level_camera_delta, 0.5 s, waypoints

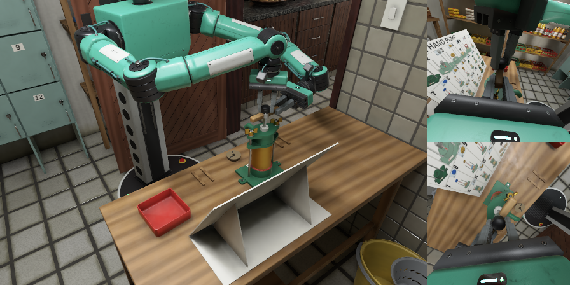R 154 484 852, 0 100 0, -98 0 20, 29. L 193 508 878, -79 26 -55, -57 0 82, 17. Base. Camera 768, -2 59 81, 100 3 0

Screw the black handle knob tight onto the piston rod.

R500499499500598500515 L500500500500499499492 B500500500
